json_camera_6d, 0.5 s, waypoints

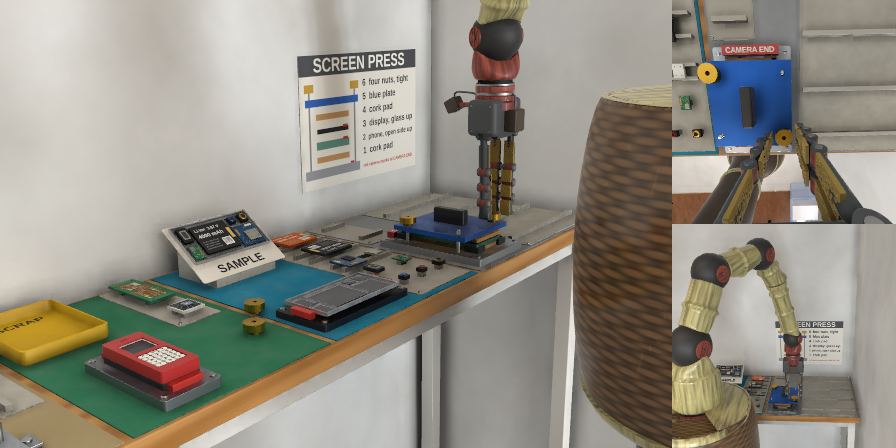R 265 -33 1285, 3 97 25, 64 -21 74, 36. Base. Camera 366, -2 -97 -25
{"arm": {"position": [0.265, -0.033, 1.285], "rotation": [-0.766, -0.140, 0.628, 0.643, -0.212, 0.736], "gripper": 0.036}, "base": [0.000, 0.000, 0.000]}

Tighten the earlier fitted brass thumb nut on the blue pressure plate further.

{"arm": {"position": [0.262, -0.062, 1.277], "rotation": [-0.998, 0.042, -0.048, -0.057, -0.252, 0.966], "gripper": 0.044}, "base": [0.000, 0.000, 0.000]}
